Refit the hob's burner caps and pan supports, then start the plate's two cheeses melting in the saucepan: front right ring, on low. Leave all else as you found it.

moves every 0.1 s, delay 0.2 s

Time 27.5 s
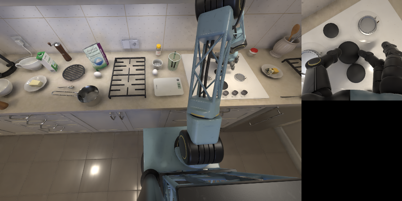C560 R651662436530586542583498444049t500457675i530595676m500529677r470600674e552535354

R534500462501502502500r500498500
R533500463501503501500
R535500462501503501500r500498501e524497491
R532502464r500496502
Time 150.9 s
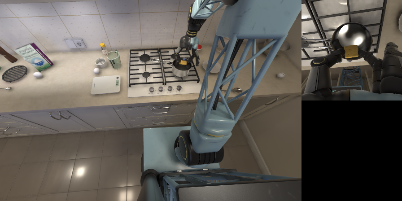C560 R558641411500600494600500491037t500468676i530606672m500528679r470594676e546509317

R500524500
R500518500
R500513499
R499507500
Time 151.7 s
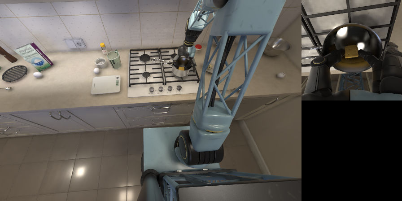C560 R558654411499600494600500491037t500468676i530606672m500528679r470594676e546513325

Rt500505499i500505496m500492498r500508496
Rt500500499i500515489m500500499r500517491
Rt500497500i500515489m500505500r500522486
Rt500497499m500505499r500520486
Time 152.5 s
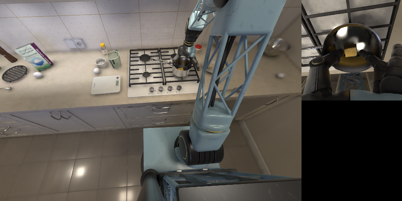C560 R558654411499600494600500491045t500465676i530620661m500532678r470621659e546513325

R501491500
R501481500
R500473499
R500470500
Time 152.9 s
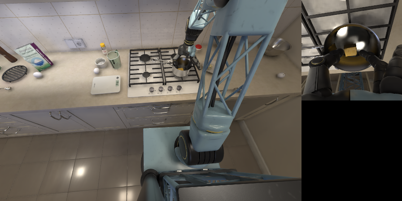C560 R559650411499600495600500491046t500464676i530624657m500534678r470625657e546512323

R504469501501500501500
R512469503503500503500m500499500
R529474506508500507500
R544482510513499511500e515494486
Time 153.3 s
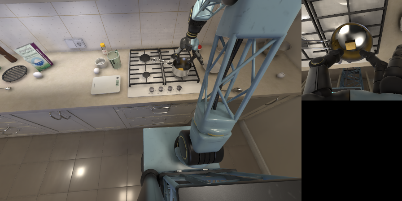C560 R560638412498600497600502491047t500464676i530624657m500534678r470625657e547509316

R550491511516497513500e513497492
R545497510518495512500e512499498
R542501510519495509500e515500499
R544501510520495506500e520500497
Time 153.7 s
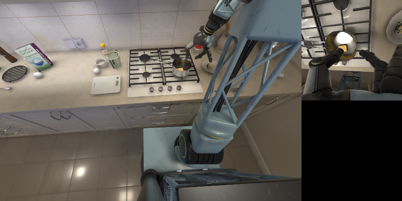C560 R575633416483598513598517496046t500464676i530624657m500533678r470625657e552507312

R545502509521496504500e525501496
R545501510522497501500e525501496
R546502510522498498500
R544504510521498494500
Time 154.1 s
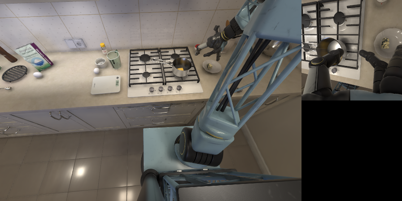C560 R595633421473587541596524511046t500464676i530624657m500533678r470625657e562508312

R544508510519499492500
R541512510517499490500
R537523509514500490500
R531535507511499489500
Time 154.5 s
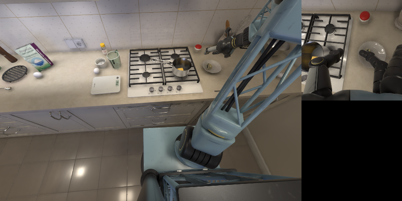C560 R611634426479577560598513518046t500464676i530624657m500533678r470625657e569509312

R524542505508499491500
R517542505504500495500
R512537503501501498500
R507528502499501499500
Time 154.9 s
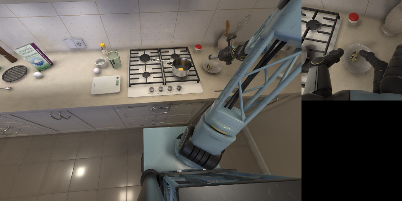C560 R623648429487570570598497521046t500464676i530624657m500533678r470625657e579514318

R504517501
hold
hold
R500500500
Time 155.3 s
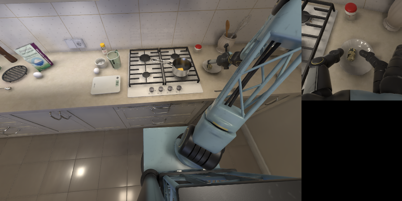C560 R626658430488571570598497520046t500464676i530624657m500533678r470625657e585520326

hold
hold
R500505499500503500500m500501500
R500510499500506500500
R500515498500508500500
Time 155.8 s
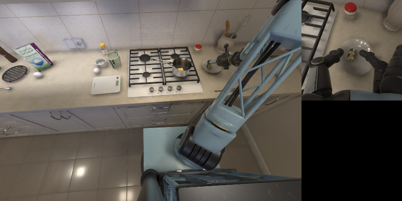C560 R626658430489571570598496520046t500464676i530624657m500533678r470625657e585520326

R500516498500507500500
R500517499
R500517500500502500500
R500515500
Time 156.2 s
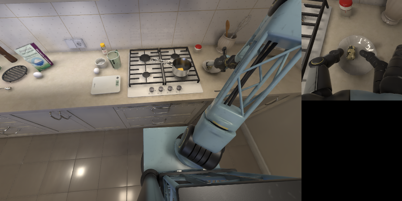C560 R627665429495571570599497510047t500464676i530624657m500534678r470625657e586522329

R500513499
R500508499
R501503500
hold
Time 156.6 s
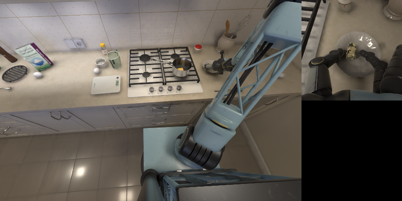C560 R627670429496571571600497509046t500464676i530624657m500534678r470625657e587524332

hold
Rt500498500
hold
Rt500503500m500497500
Rt500506500m500494500
Rt500510500m500491500
Rt500511500m500489500
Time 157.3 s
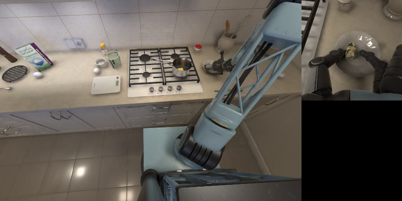C560 R627670429496571570600497509044t500465675i530624657m500533678r470625657e587525333

Rt500511500m500489500
Rt500511500m500489500
Rt500502500m500496499r500499501
Rt500506498i500497503m500490497r500494505
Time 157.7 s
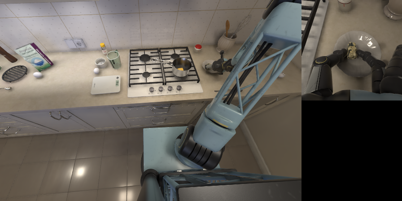C560 R627670429496571570600497509024t500476676i530624657m500523679r470625657e587525333

R500498500t500508497i500492507m500487495r500493506
R500492500i500491507m500488496r500492506
R499484500i500491507r500492506
R498478500t500507498i500492506r500492506
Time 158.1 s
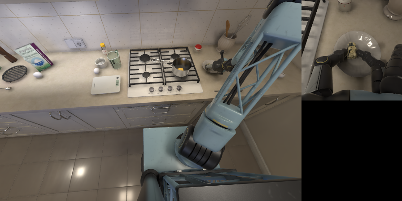C560 R627669429496571570600497509022t500477676i530618663m500522678r470618662e586524332

R497469500i500492505r500492505
R496458499i500492505r500492505
R495447499i500493504r500492505
R494442499i500492504r500492505
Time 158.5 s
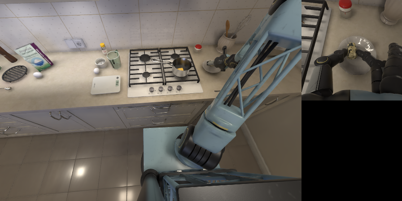C560 R626659429496571571600497509022t500477676i530609669m500522678r470609669e584520327

R487445499498498500500i500493504r500492505
R476452497495497499500i500493503r500494503
R463466496492495498500i500494503
R452482495489493498500r500498501
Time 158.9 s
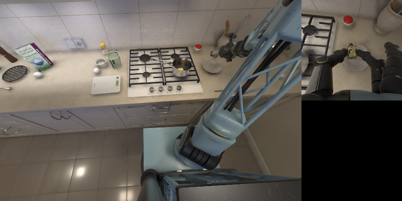C560 R622637428495572569599497510022t500477676i530601674m500522678r470600674e575510313

R446494495486491498500i500497501r500497501
R444498495485491497500
R443500494485491497500
R441500493485490497500r500499500
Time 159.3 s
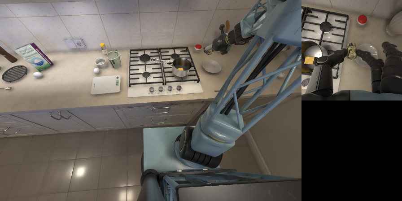C560 R600630425491583554597496522022t500477676i530595676m500522678r470596676e560505305

R439500493484490497500
R439500494484490497500
R441503494485491498500
R449508494489493499500
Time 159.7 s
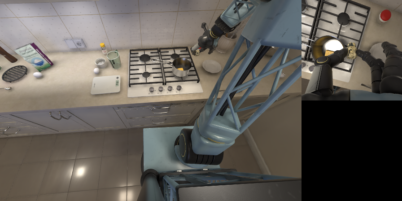C560 R575630422489593535594497535022t500477676i530594676m500522678r470594676e552504304

R458511495493496499500
R471510496
R482507497498499500500
R492504498
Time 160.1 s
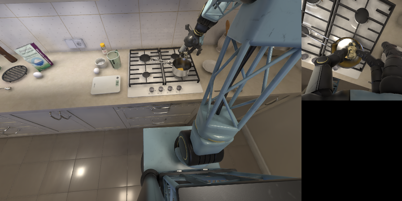C560 R559633420490596524591500541021t500477676i530594676m500522678r470594676e547505306

hold
hold
hold
R500508500
R500518500
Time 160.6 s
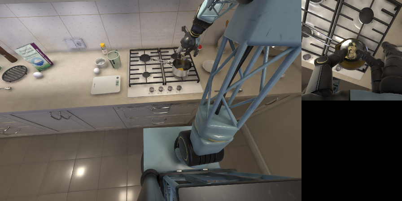C560 R556634419489597523591500541021t500477676i530594676m500522678r470594676e546505307

R500526500501499500500
R500528500
R500526500
R500524500
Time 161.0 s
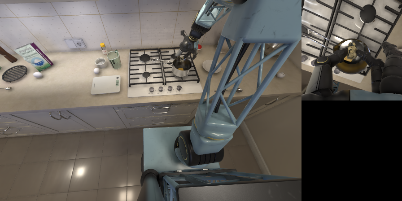C560 R556642419489597524591500542021t500477676i530594676m500522678r470594676e546506310

R500521500
R500517499
R500513500
R500510500
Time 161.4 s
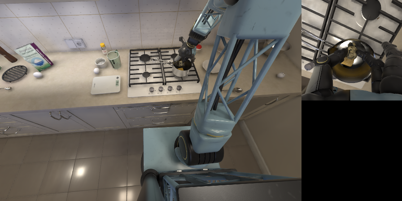C560 R556652419489597524591500542021t500477676i530594676m500522678r470594676e546509316

hold
R500502500
Rt500506498i500501500m500490497
Rt500504499i500505498m500493498r500504498
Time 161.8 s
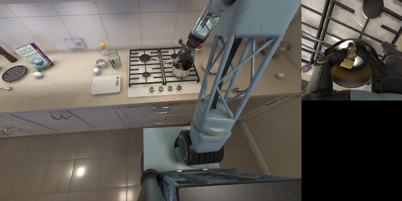C560 R556655419489596524591500542021t500477676i530594676m500522678r470595676e546510319

Ri500507497m500494498r500505498
Rt500501499i500512494m500496499r500506497
Rt500497500i500518489m500501500r500519488
Rt500494500i500519488m500504500r500521487
Ri500516489m500505500r500517488
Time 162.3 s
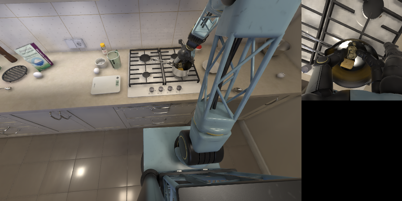C560 R556655420489596524591500542022t500477676i530602673m500522678r470600674e547510319

Rt500496500i500511491r500511492
Rt500496500r500505496
hold
R499499500i500503497
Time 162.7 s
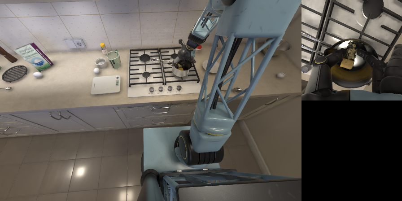C560 R556655420489596524591500542030t500472676i530622659m500526678r470619662e547510319

R499492500t500497500m500502500
R499483500t500497500
R500476499t500499500m500501500
R501473499t500501500
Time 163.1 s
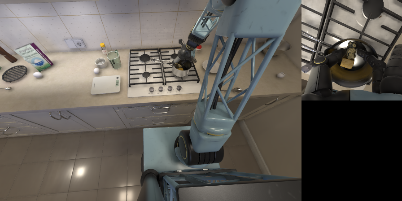C560 R556654419489596524591500542033t500470676i530622659m500527678r470624657e546510318

R501472500
R500473500m500499500
R500477500t500501500
R500483500
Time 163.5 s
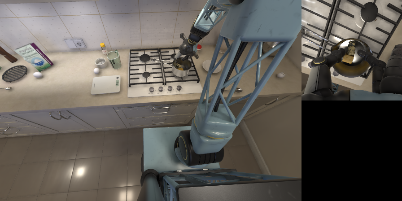C560 R556644419489596524591500542035t500470676i530622659m500528678r470625657e546507312

R500491500
hold
hold
hold
